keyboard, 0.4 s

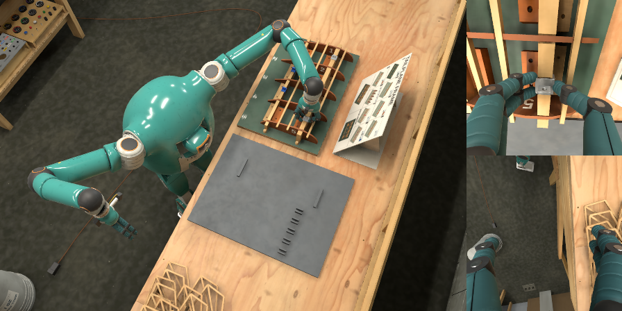R -494 1445 477, 5 100 -1, 84 -5 -54, 126, tips 0 -75 146, 12 74 147, -12 74 147. L 219 1595 982, -3 100 1, 90 3 -43, 20, tips 0 19 144, 12 -18 146, -12 -18 146. Base. Camera 1681, -5 89 45, 100 6 0

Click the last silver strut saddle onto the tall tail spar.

L> f1 x15 thumb 0 -2 -1 index 0 1 -1
